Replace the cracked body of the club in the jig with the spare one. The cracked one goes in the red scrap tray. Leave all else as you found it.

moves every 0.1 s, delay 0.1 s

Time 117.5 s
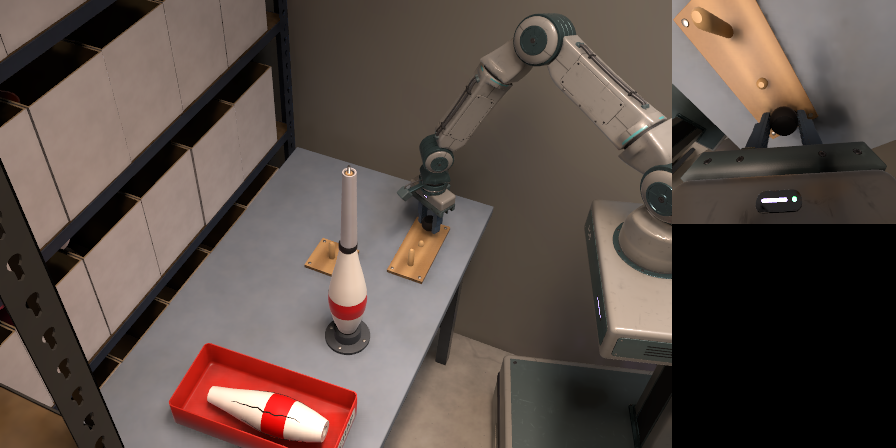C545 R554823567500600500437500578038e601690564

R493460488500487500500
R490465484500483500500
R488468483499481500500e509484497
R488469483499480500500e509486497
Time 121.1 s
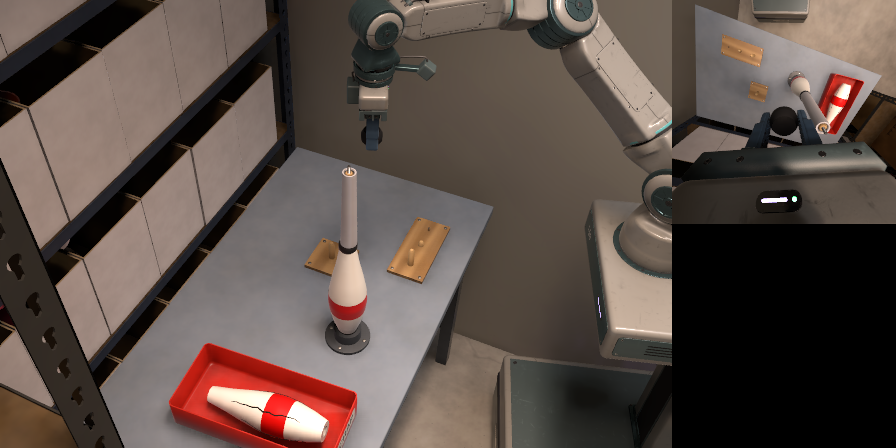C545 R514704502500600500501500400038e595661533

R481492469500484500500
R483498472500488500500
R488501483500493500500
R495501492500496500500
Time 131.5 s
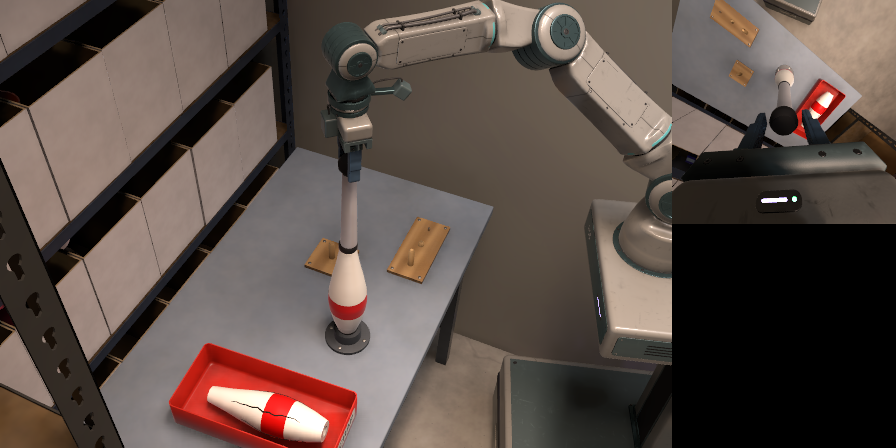C545 R504709487500600500528500404051e586661516

R500500501499500500460
R500500501499500500490
R500500500500500500490
R500500499500500500490
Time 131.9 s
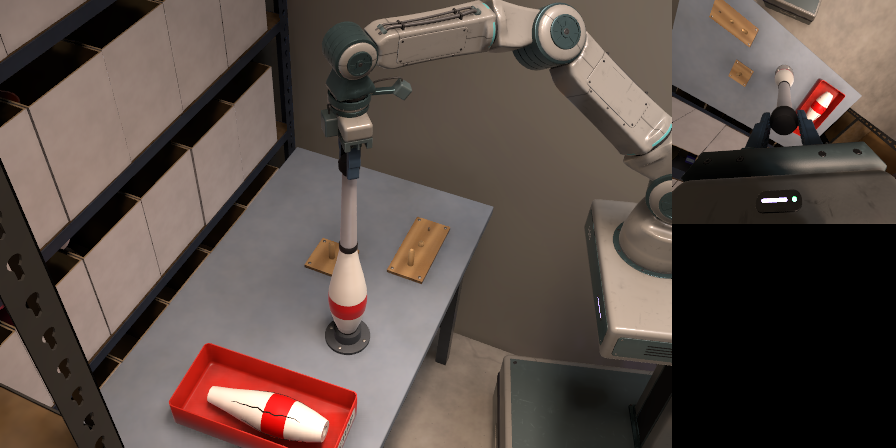C545 R504709487500600500528500404038e587661516

hold
hold
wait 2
R500502500
R500503500500504500500
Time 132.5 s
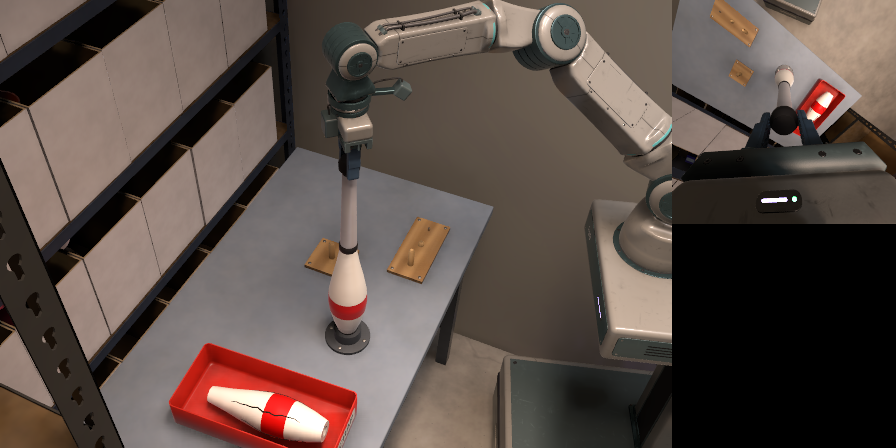C545 R504709487500600500528500404038e587661516

R500503500500523500500
R500504500500543500500
R500503500500554500500
R500503500500556500500
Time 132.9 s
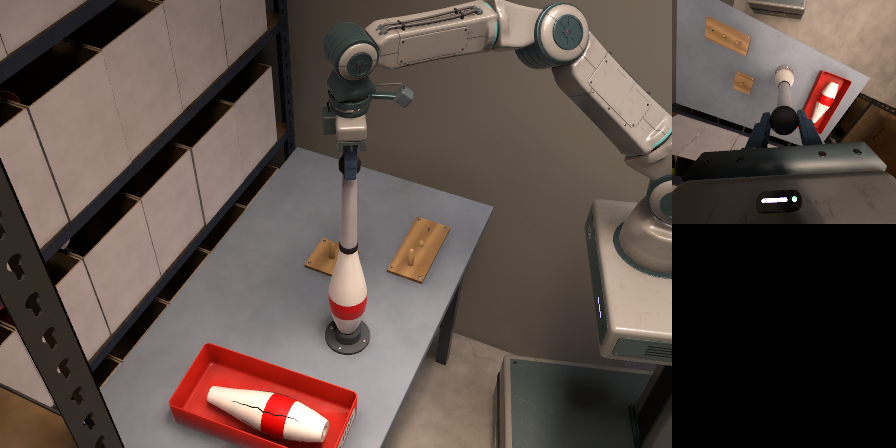C545 R504709487500600500497500400038e587660515

R499503500500557500500
R499503500500557500500
R499503500500556500500
R500503500500556500500e502496494
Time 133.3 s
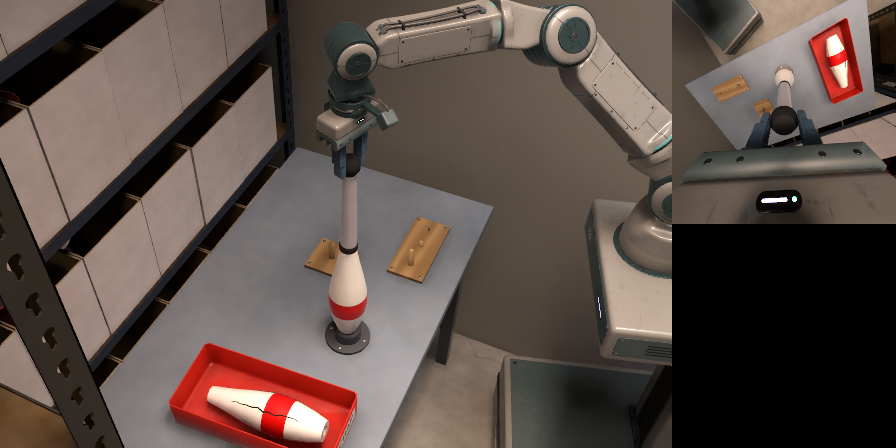C545 R504709487500600500425500434038e589657511

R500503500500557500500
R500503500500557500500
R500503499501556500500
R500503500501556500500
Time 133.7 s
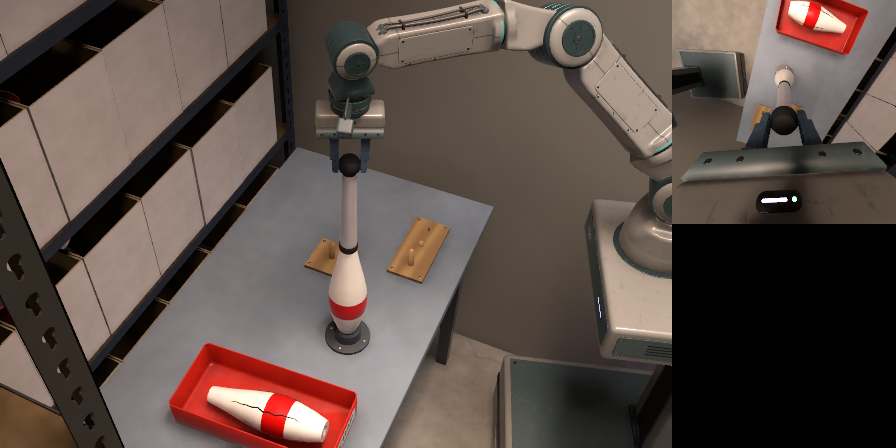C545 R504709487500600499400500510038e590655507

R499503500500557500500
R499503500500557500500
R500503500500557500500
R500503500500557500500
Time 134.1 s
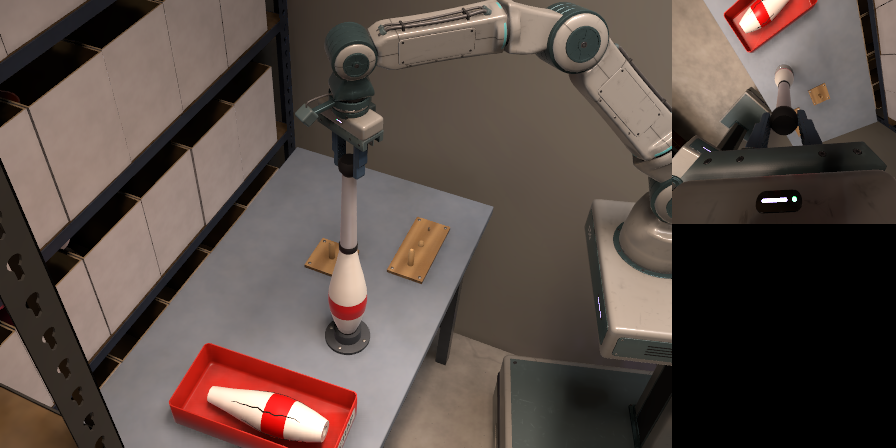C545 R504709487499600500439500579038e591653503

R500503500500556499500
R500503500500556499500
R500503500500557500500e500499494
R500503500500557500500
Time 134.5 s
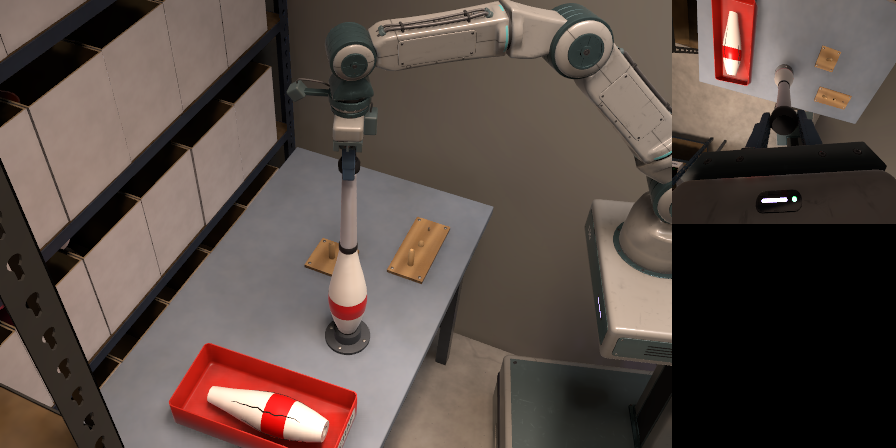C545 R504709487500600500516500599038e592652499

R500503500500556500500
R500503499500556499500
R500503499500557499500
R500503500500557500500
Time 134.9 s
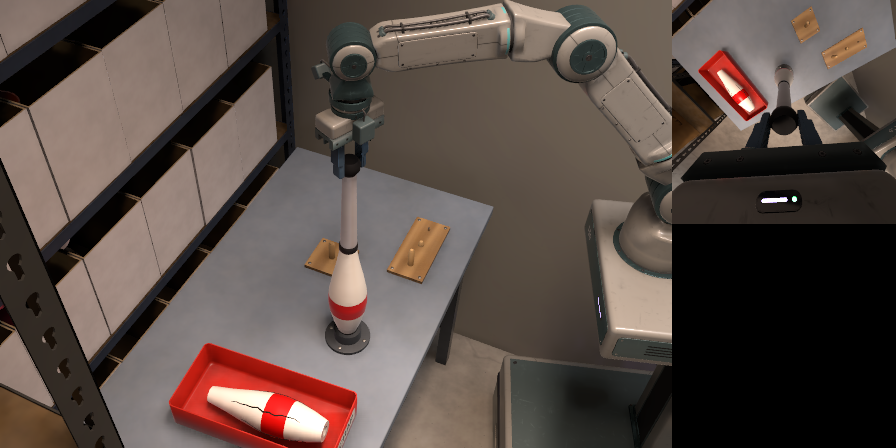C545 R504709487499600500583501556038e592652496

R500503501500557500500
R500503500500557499500
R500503500500556499500
R500503500501556499500
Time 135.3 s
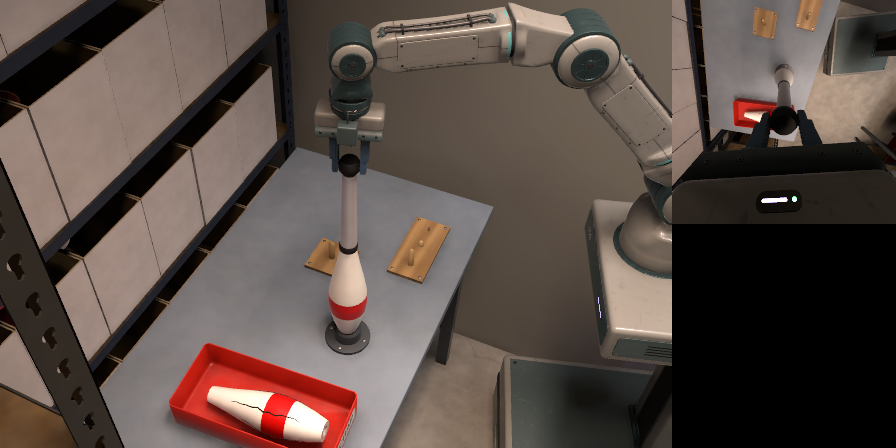C545 R504709487499600499597501477038e592651492

R501503500500557499500
R500503499500554499500
R500503499500541499500
R500503499500526499500
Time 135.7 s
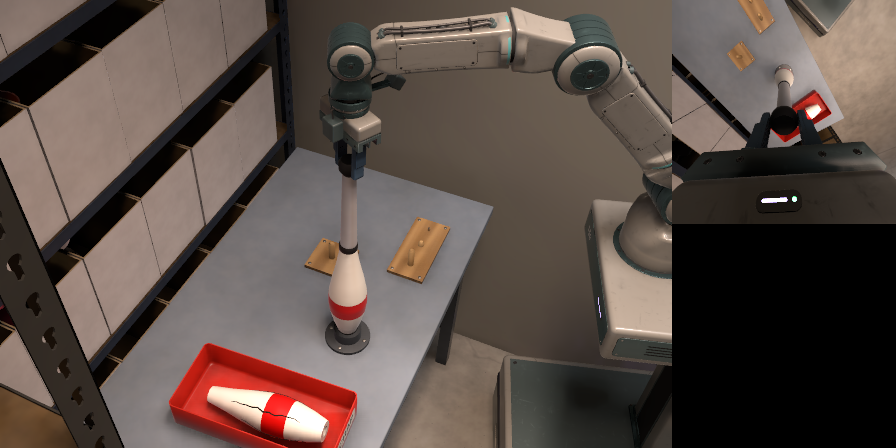C545 R504709487499600500551500414038e592652487

R501503500500519500500
R501503500500517500500
R500503500500517500500
R500504500500517499500e498503488
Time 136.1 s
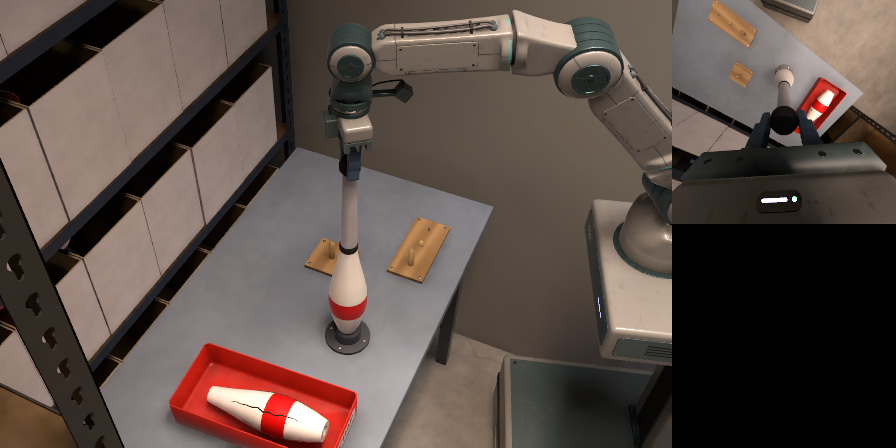C545 R504709487499600500521500402038e593652486

R500503500500515499513e497505478
R500503499500508500500
hold
hold
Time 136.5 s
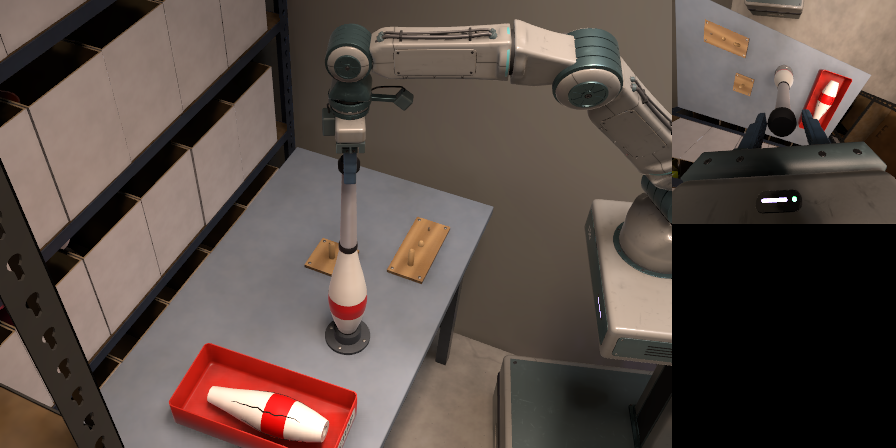C545 R504710486500600500502500400051e592653480

R500499501500492500500
R499499499500471500500
R500499500500453500500
R500498501500445500500
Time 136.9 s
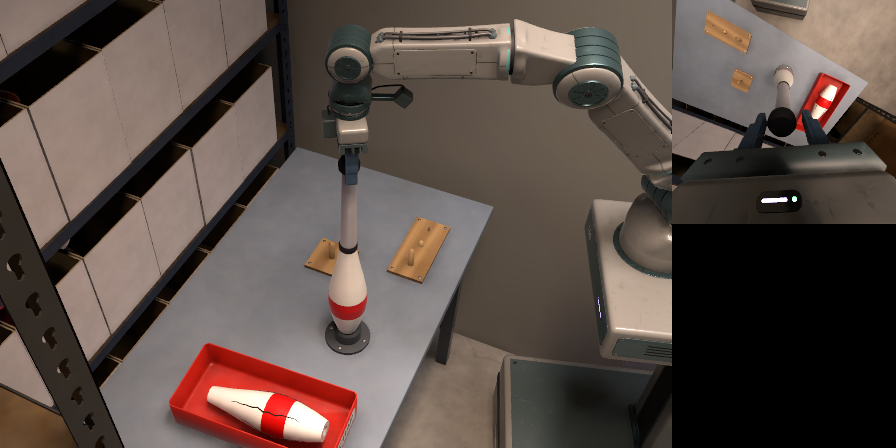C545 R504710486500600500520500402051e592653481

R500499500500444499500
R500499500500444499500
R500499500500444500500
R501499501499444500500
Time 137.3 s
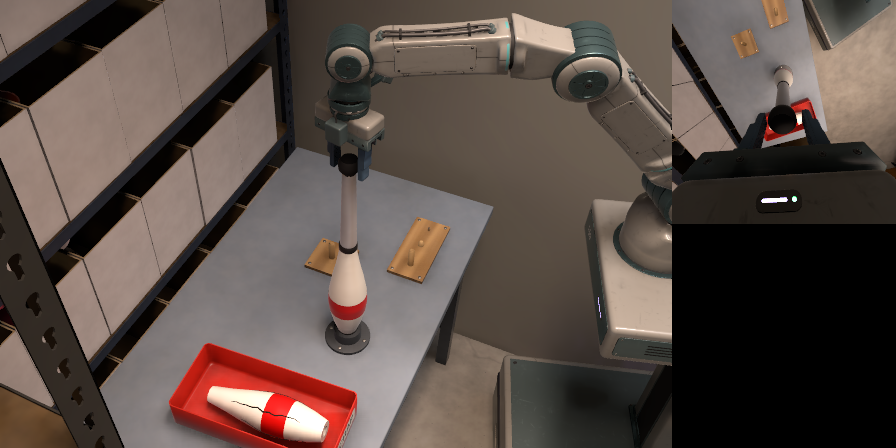C545 R504709486500600500585500447051e592652484

R501500500499445500500
R500500500500445500500
R500499500500444500500
R500499500500444500500
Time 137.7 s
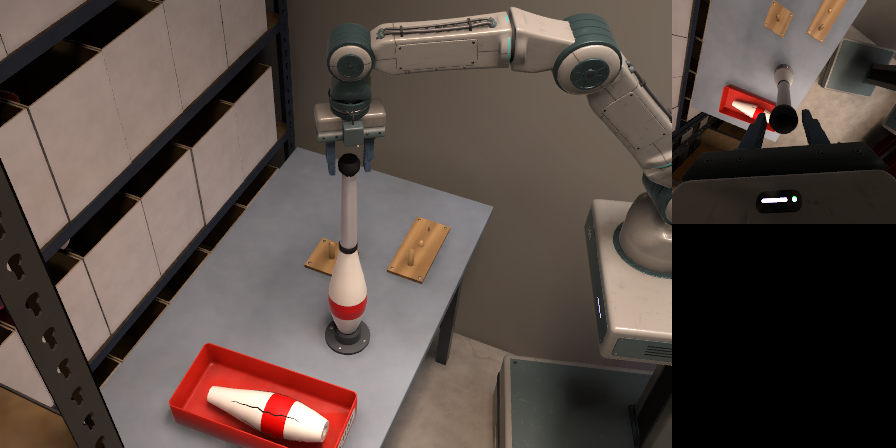C545 R504709487500600500597500525051e592651488

R500500500500444499500
R500500501500444499500
R500501501500444500500
R500500500499445500500
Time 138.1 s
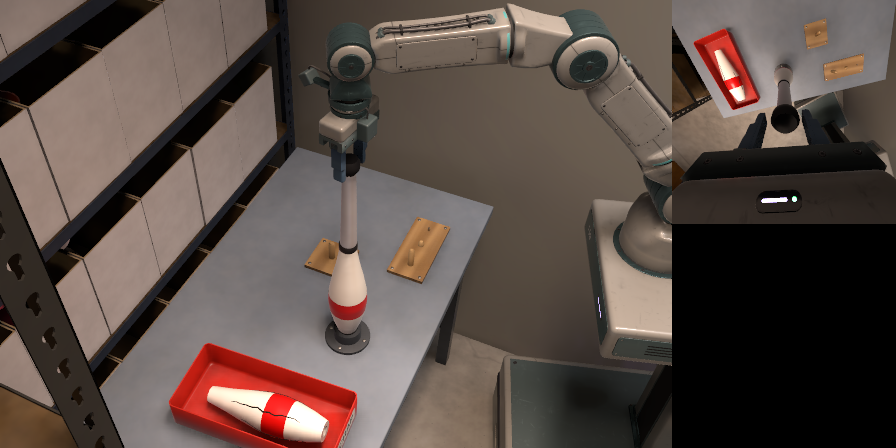C545 R504709487500600500547500588051e592652492

R500500500500445500500
R500500500500444500500
R500500500500444500500
R500500501500444500500
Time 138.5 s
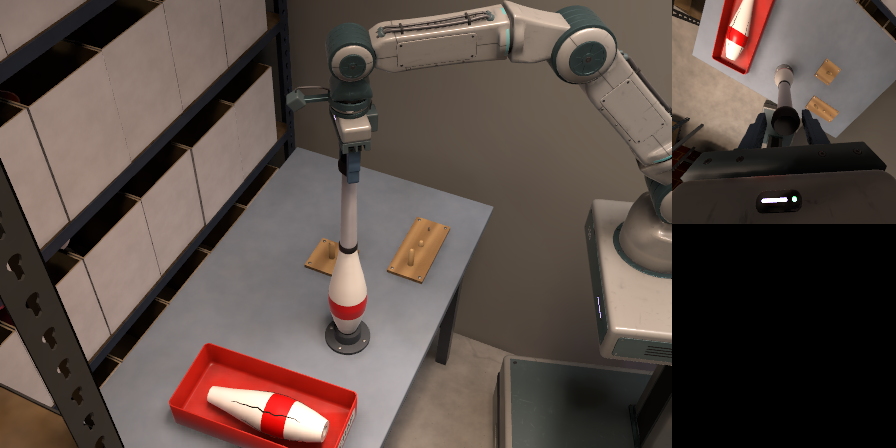C545 R504709486500600500468500595051e592652496

R500500500500444500500
R500500500500445499500
R500500500500445499500
R500501500500444500500
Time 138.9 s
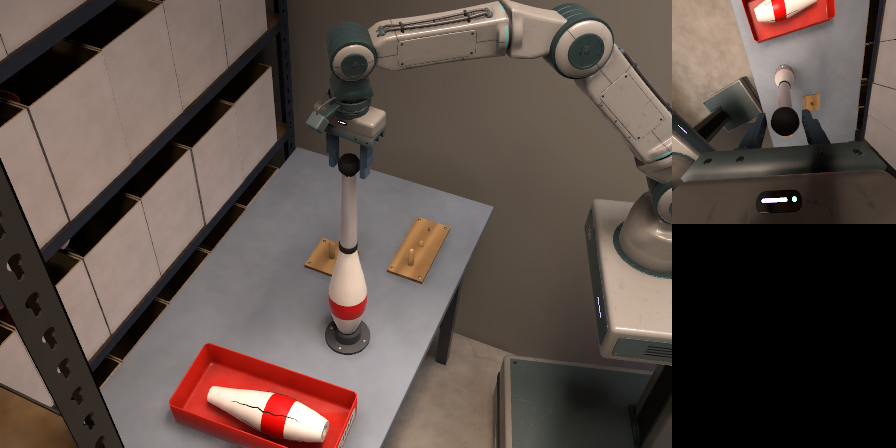C545 R504709487500600500409500541051e591652499

R500500501500444500500
R501499500500444500500
R500500500499445500500
R500500500499445500500
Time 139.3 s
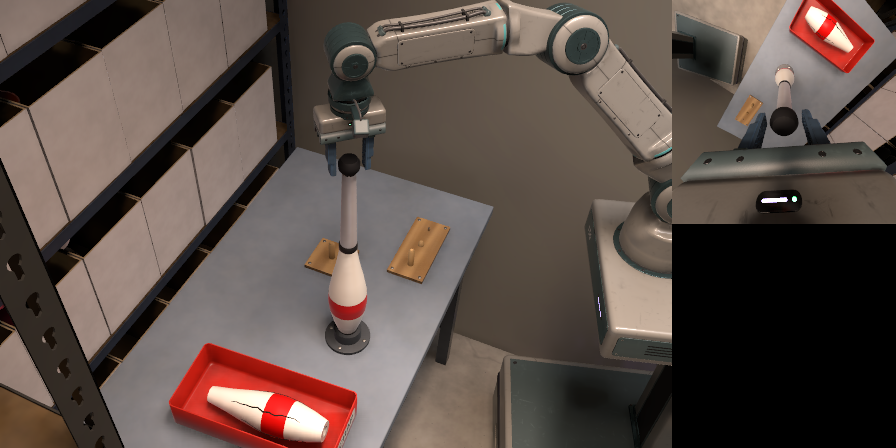C545 R504709487500600500408500462051e591653503

R500500500500444500500
R500500500500444500500
R500500500500450500500
R500500501500465500500
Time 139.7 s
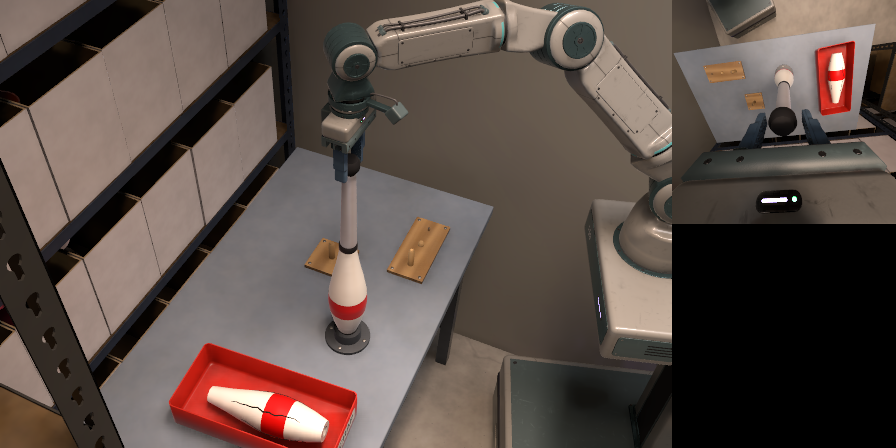C545 R504709486500600500465500406051e590655507

R500500500500477500500
R500500500500482500500
R500500500500483500500e498504506
R501501500500483499500e495508512
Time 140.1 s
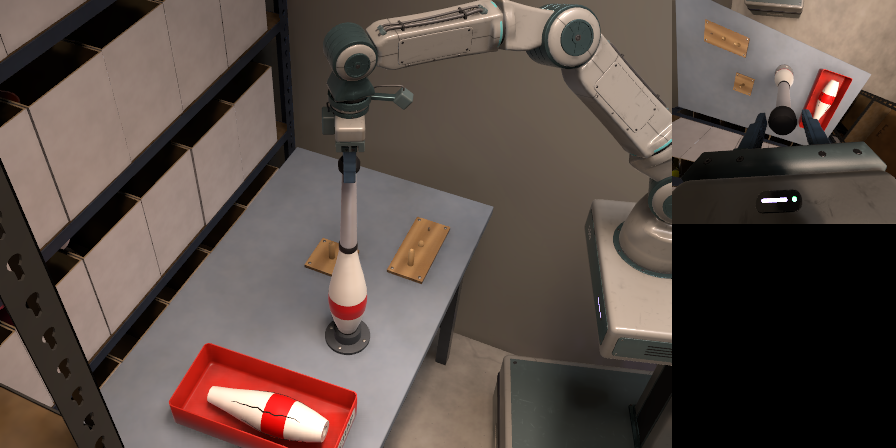C545 R504709487500600500506500400051e589656509

R500501500500484499500e491516522
R500500501500489500500e493514520
hold
hold
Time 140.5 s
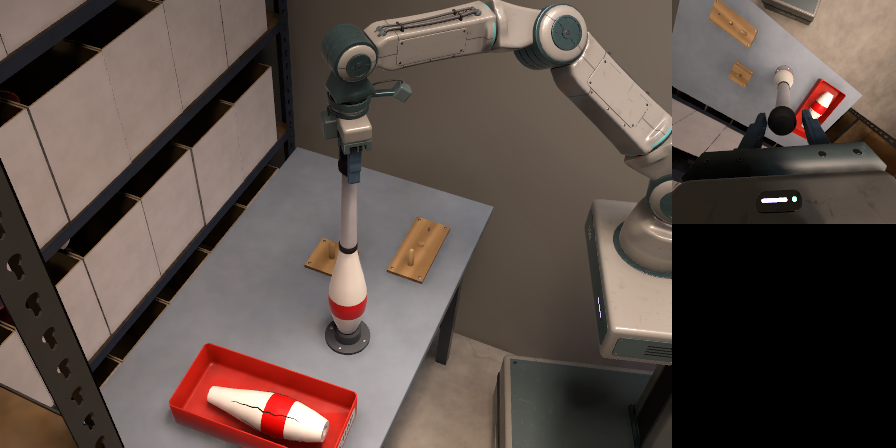C545 R504709487500600500527500404051e587661516

R500500499500500500460
R499500500499500500460
R500500500499500500460
R500500499500500500490
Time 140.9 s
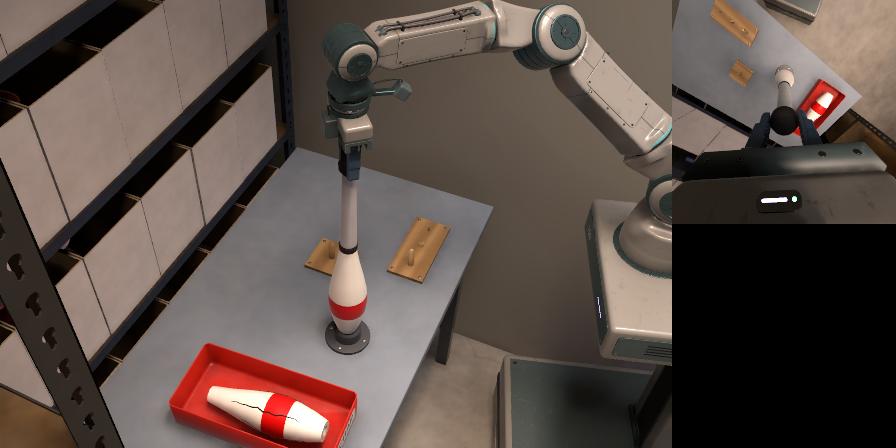C545 R504709487500600500528500404038e587661516

R500500499500500500490
R500500500500500500490
hold
hold
